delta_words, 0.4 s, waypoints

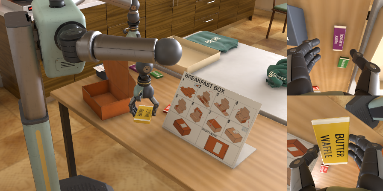R 1 872 1330, -1 100 -2, -98 -1 20, 70, tips 0 -48 145, 23 40 146, 0 40 146, -23 40 146. L -63 878 2046, 0 100 -1, 76 1 65, 75, tips 0 47 145, 23 -45 146, 0 -46 146, -23 -46 147. Base. Camera 1011, 0 51 86, 100 0 0

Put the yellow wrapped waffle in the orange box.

R left 72 up 1 away 72 tipnear 1 cw 27 tipleft 1 close 14t500514499i500492499m500493499r500493499 L down 1 open 1t500500500i500500500m500500500r500500500 B500500500
